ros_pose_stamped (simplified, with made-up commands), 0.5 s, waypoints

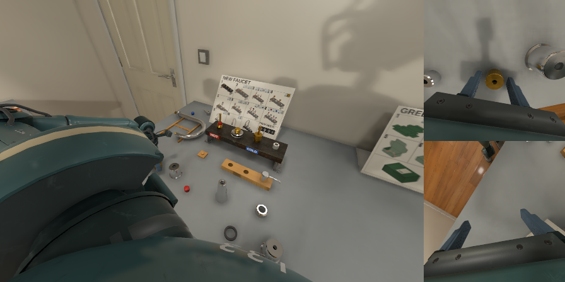R 418 -308 394, 0 1 -100, 42 91 1, 110. L 207 558 20, 0 0 -100, -26 -96 0, 55. Base. Head 47 40. Camera 87 63 532, 52 56 -64, 73 -68 0
right_pose: {position: {x: 0.4178, y: -0.3078, z: 0.3937}, orientation: {x: -0.215, y: -0.977, z: -0.003, w: 0.000}}
right_gripper: {position: 0.1100}
left_pose: {position: {x: 0.2067, y: 0.5584, z: 0.0204}, orientation: {x: 0.991, y: -0.133, z: 0.000, w: 0.001}}
left_gripper: {position: 0.0553}
base: {forward: 0.0000, left: 0.0000, turn_left: 0.000}
head: {pan: 0.823, tilt: 0.700}

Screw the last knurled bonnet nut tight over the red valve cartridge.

right_pose: {position: {x: 0.4176, y: -0.3081, z: 0.3937}, orientation: {x: -0.215, y: -0.977, z: -0.003, w: 0.000}}
left_pose: {position: {x: 0.2059, y: 0.5580, z: 0.0194}, orientation: {x: 0.991, y: -0.133, z: 0.000, w: 0.001}}
left_gripper: {position: 0.0473}
base: {forward: -0.0002, left: 0.0001, turn_left: 0.000}
head: {pan: 0.821, tilt: 0.699}
